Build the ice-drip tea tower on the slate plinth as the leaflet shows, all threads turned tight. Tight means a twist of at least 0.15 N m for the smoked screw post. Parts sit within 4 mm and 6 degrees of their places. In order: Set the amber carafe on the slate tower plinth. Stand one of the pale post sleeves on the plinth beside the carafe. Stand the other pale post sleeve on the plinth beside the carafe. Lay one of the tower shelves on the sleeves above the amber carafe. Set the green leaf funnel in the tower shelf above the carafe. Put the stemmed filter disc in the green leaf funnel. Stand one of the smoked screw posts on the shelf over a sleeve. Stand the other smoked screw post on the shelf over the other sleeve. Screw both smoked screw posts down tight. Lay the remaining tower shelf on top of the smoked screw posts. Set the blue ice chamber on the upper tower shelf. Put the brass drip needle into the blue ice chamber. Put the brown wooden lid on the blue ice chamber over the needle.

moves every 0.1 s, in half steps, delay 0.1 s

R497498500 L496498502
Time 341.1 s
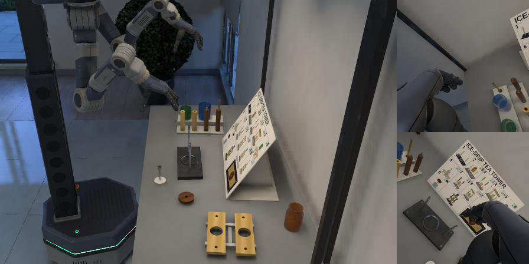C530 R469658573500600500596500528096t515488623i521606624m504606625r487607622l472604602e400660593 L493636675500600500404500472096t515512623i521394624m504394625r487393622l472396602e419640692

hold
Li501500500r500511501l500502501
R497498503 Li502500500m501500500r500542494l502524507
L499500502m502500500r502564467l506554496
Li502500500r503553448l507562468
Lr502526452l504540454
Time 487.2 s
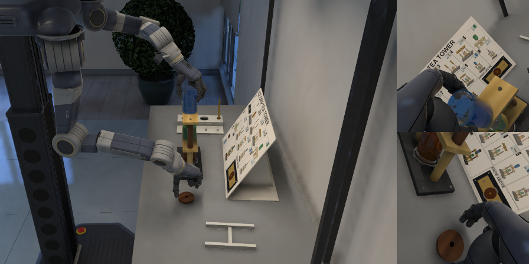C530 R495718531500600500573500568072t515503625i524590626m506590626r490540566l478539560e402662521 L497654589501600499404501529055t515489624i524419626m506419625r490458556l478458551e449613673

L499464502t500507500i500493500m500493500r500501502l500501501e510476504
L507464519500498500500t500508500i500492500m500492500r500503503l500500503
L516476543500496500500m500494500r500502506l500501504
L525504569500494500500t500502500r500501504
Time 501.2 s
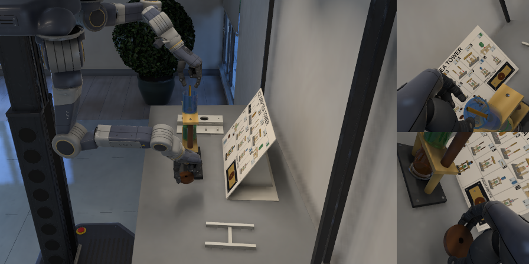C530 R495698533500600500574500568051t515513624i524580625m506579625r490541557l478541552e403662517 L497639590501600499404501529017t515476624i515431625m506456574r490460566l479460559e452593676

R496388539t501520497i499491499m500490498e548496393 L499472568e441488547
R495392546t501521497e573488383 L502484589e419496554
R495396554r499501499 L503490600e406504553
R497398561 L502492608502500501500e402510545
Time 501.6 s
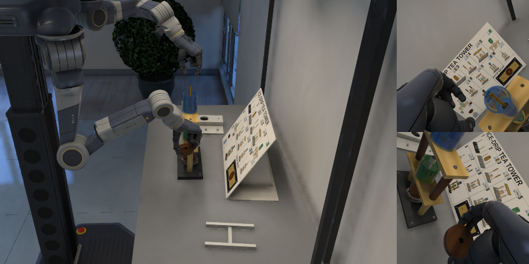C530 R494674542500600499573501568051t515514624i524580625m506579625r490542556l478542551e418660495 L498634607501600499404501529017t515476624i515431625m506456574r490460566l479461560e435592687

R499402568t501520497 L502494608e406512535
R501408575 L501496605e415510524
R502414579 L499496598e429508515
R504418583 L500494588e445506508
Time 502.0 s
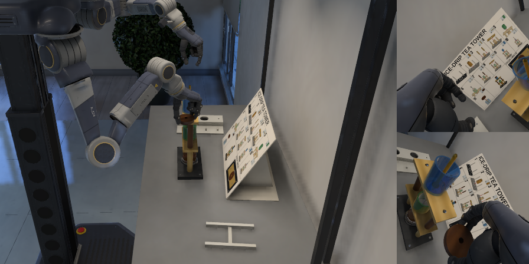C530 R494653558500600499573501568051t515514624i524580625m506579625r490543556l478542551e446648490 L498633630500600500404501529017t515476624i515431625m506456574r490460566l479461560e415595693

R506422587t501519497 L501496572
R506430590 L499496555502498501500
R506442585 L498496530
R505460573 L498498506500500500500
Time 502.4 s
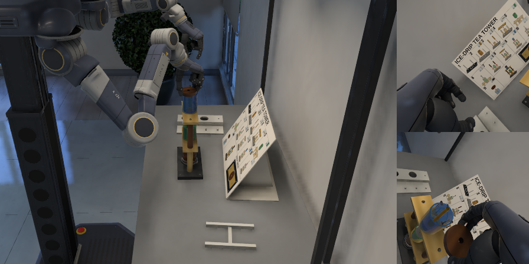C530 R496637578500600499573501568051t515514624i524580625m506579625r490543556l478542551e467634504 L499632645500600500404500528017t515476624i515431625m506456574r490460566l479461560e409596694

R503488551
R502510531
R501512514
hold
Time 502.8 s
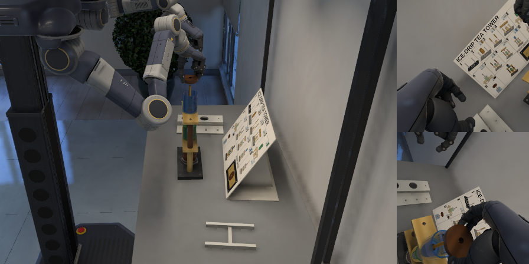C530 R497635589499600499573501568051t515514624i524580625m506579625r490543556l478542551e470631510 L499632646500600500404500529017t515476624i515431625m506456574r490460566l479461560e408596694

hold
R497498497
hold
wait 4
R494502498500500497500e500498494
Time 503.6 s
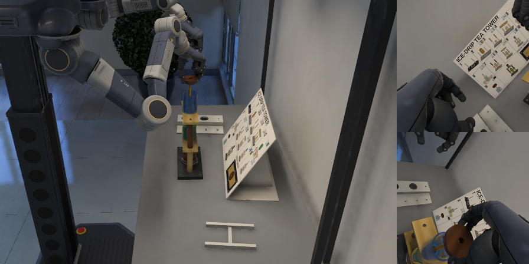C530 R497635589500600500573501568051t515514624i524580625m506579625r490543556l478542551e470632510 L499632646500600500404500529017t515476624i515431625m506456574r490460566l479461560e408596694

R493506499
R494510500500500497500
R496512499
R497512497
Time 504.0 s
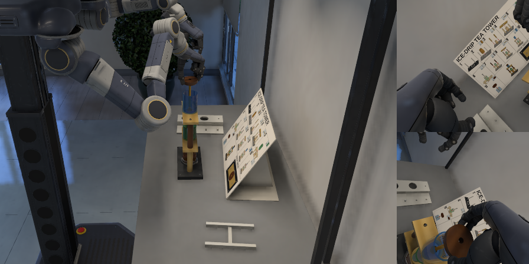C530 R497637589502600499573499568051t515514624i524580625m506579625r490543556l478542551e469632509 L499632646500600500404500529017t515476624i515431625m506456574r490460566l479461560e408596694

R498512496
R497514497
R498518499
R498522499
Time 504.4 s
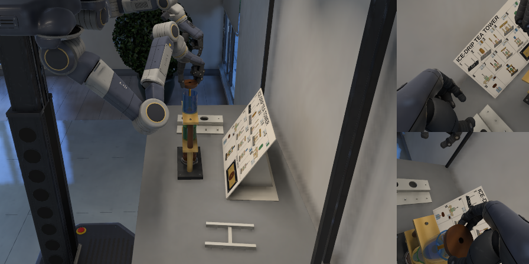C530 R497640589502600499573499568051t515514624i524580625m506579625r490543556l478542551e467635508 L499632646500600500404500529017t515476624i515431625m506456574r490460566l479461560e408596694

R497526497
R497522497
R497516497
R500514497
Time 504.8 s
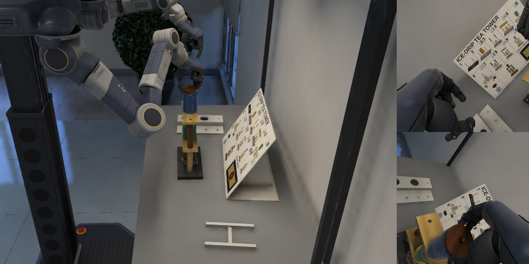C530 R497645589502600499573499568051t515514624i524580625m506579625r490543556l478542551e465638507 L499632646500600500404500529017t515476624i515431625m506456574r490460566l479461560e408596694

R498512499t500518497
R497506497
hold
hold
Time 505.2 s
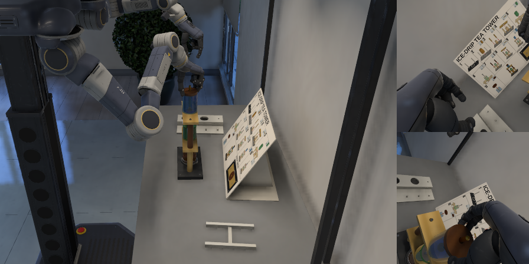C530 R497648589502600499573499568051t515514624i524580625m506579625r490543556l478542551e464639507 L499632646500600500404500529017t515476624i515431625m506456574r490460566l479461560e408596694

Rt500514498i499494499m501492498
R498496499t500505500i500498500m500497500
Rt500499500i500501500m500501500
R497494497t500498500i500502500m500502500
R497480497t500497500i500504500m500503500
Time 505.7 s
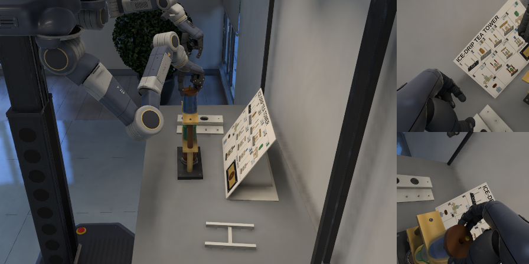C530 R497647589502600499573499568054t515512624i524581625m506581625r490543556l478542551e464638507 L499632646500600500404500529017t515476624i515431625m506456574r490460566l479461560e408596694

R498468493t500496500i500504500m500504500
R501460477500504500500t500491500i500509500m500509500r500498504l500499504
R506462457500510500500t500493500i500507500r500499503l500499503e511484481
R509478428502514501500r500498507l501498506
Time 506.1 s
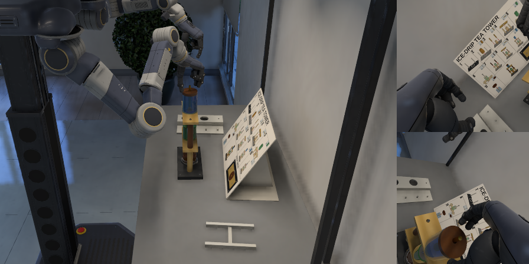C530 R497640586502600499575499566067t515506624i524588625m506587625r490542558l478541552e467635505 L499632646500600500404500529017t515476624i515431625m506456574r490460566l479461560e408596694

R512500407502516501500r500499504l500500503
R514518398500518500500l500500503
R514528396499520502500r500500502l500500502
R513534397499520502500r500500502e436534449
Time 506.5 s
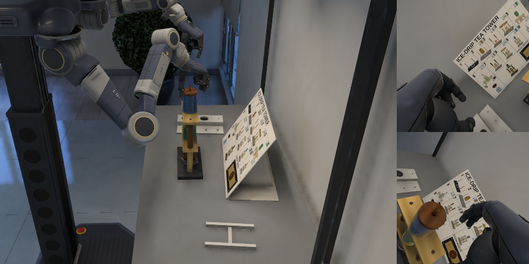C530 R500641566501600500583499556072t515503624i524590625m506591625r490540562l478540557e457642494 L499632645500600500404500529017t515476624i515431625m506456574r490460566l479461560e408596694

R513536400500518500500e432532454
R513532406500516500500r500500502l501500501
R513528416499514502500r500500502
R510524431499512502500l501500501
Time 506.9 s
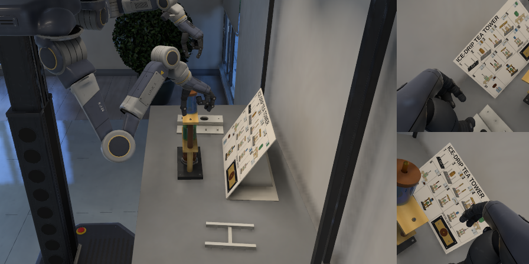C530 R504649545500600500590500544073t515503624i524590625m506591625r490540565l478540558e442649486 L499632645500600500404500529017t515476624i515431625m506456574r490460566l479461560e408596694

R506518447500510500500
R504510469l500499501
R499502489
hold
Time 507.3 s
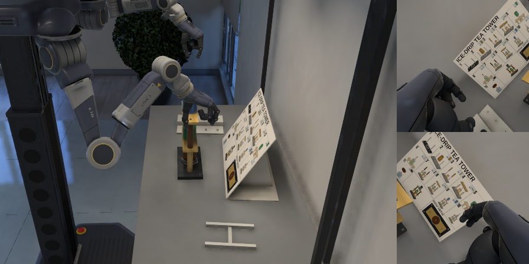C530 R505652535500600500592500539073t515503624i524590625m506591625r490540566l479539559e437651485 L499632645500600500404500529017t515476624i515431625m506456574r490460566l479461560e409596694

hold
hold
hold
hold
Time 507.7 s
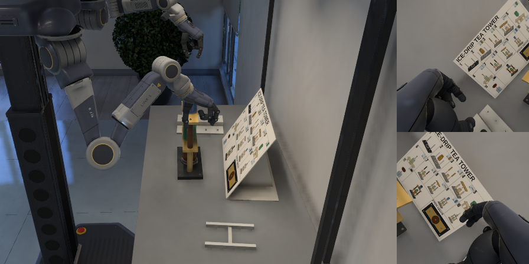C530 R505652535500600500592500539073t515503624i524590625m506591625r490540566l478539560e437651485 L499632645500600500404500529017t515476624i515431625m506456574r490460566l479461560e409596694

hold
hold
hold
hold
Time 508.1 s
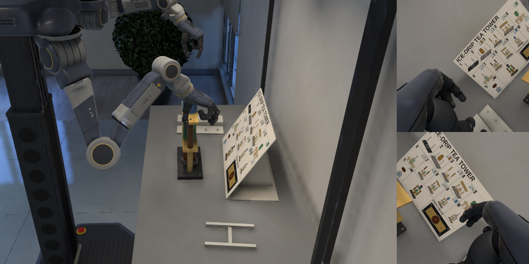C530 R505652535500600500592500539073t515503624i524590625m506591625r490540566l478539560e437651485 L499632645500600500404500529017t515476624i515431625m506456574r490460566l479461560e409596694

hold
hold
hold
hold
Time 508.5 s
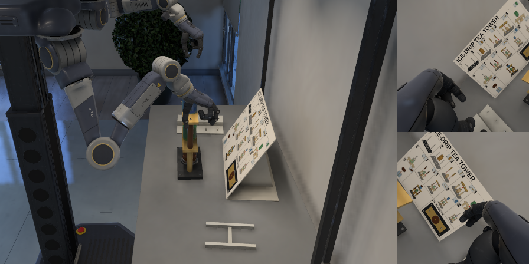C530 R505652535500600500592500539073t515503624i524590625m506591625r490540566l478539560e437651485 L499632645500600500404500529017t515476624i515431625m506456574r490460566l479461560e409596694

done
